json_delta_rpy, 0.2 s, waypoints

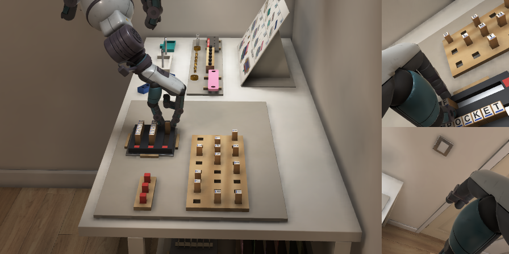R 669 -182 522, 0 0 -100, 100 0 0, 119, tips 21 -14 152, 30 130 154, 6 130 155. L 618 366 59, -2 1 -100, -97 -26 1, 4, tips 22 -40 153, 24 -72 156, 9 -55 79. Camera 984 -1036 768, -19 87 -45, 98 21 -1

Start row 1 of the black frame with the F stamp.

{"right": {"position": {"x": -0.1, "y": 0.2, "z": -0.2}, "index": {"index_x": 0.0, "index_y": -0.1, "index_z": 0.0}, "middle": {"middle_x": 0.0, "middle_y": -0.1, "middle_z": 0.0}}, "left": {"position": {"x": -0.2, "y": 0.1, "z": -0.1}, "grip": 0.04, "thumb": {"thumb_x": 0.0, "thumb_y": 0.9, "thumb_z": 0.1}, "index": {"index_x": 0.1, "index_y": -0.3, "index_z": -0.3}, "middle": {"middle_x": 0.0, "middle_y": -0.1, "middle_z": 0.0}}}
